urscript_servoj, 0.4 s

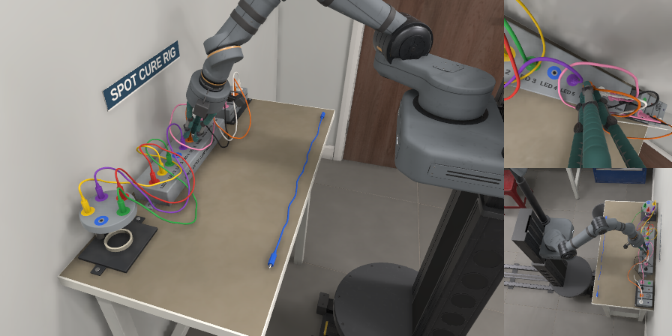R joints 37 -63 50 91 -53 29 -14, 688 47 77, 43 -13 -89, 84 -30 45, 16. Torso joints 763. Base. Camera 234 837 632, 26 -75 -61, -95 -32 -1
servoj([0.6484, -1.0951, 0.8667, 1.5938, -0.9167, 0.5109, -0.2415])
rq_move(223)
set_torso([0.763])
set_base([0.000, 0.000, 0.0000])

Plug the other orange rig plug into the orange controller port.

servoj([0.6450, -1.0886, 0.8628, 1.5943, -0.9095, 0.5125, -0.2526])
rq_move(193)
set_base([0.000, 0.000, -0.0004])
